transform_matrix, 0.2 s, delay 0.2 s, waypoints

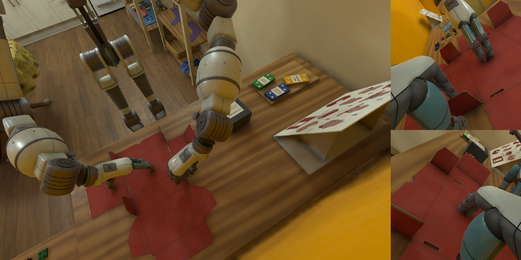R 607 -151 14, 7 1 -100, 7 100 1, 119, tips 18 -22 147, 29 137 149, 6 137 147. L 727 38 44, 11 -10 -99, -4 99 -11, 18, tips 22 -31 153, 23 -85 154, 9 -54 93. Base. Camera 952 35 688, -49 18 -85, 50 86 -11
right matrix: -0.995 0.070 0.068 0.607 0.071 0.997 0.005 -0.151 -0.067 0.010 -0.998 0.014; gripper: 0.119; thumb: 0.018 -0.022 0.147; index: 0.029 0.137 0.149; middle: 0.006 0.137 0.147
left matrix: -0.993 -0.041 0.111 0.727 -0.053 0.994 -0.100 0.038 -0.107 -0.106 -0.989 0.044; gripper: 0.018; thumb: 0.022 -0.031 0.153; index: 0.023 -0.085 0.154; middle: 0.009 -0.054 0.093
base: 0.000 0.000 0.000

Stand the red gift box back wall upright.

right matrix: -0.995 0.082 0.051 0.605 0.082 0.997 -0.004 -0.151 -0.051 0.000 -0.999 -0.006; thumb: 0.021 -0.014 0.149; index: 0.029 0.132 0.150; middle: 0.006 0.137 0.149
left matrix: -0.993 -0.043 0.107 0.728 -0.053 0.994 -0.099 0.038 -0.102 -0.104 -0.989 0.041; gripper: 0.012; thumb: 0.022 -0.035 0.154; index: 0.023 -0.082 0.155
base: 0.000 0.000 -0.001
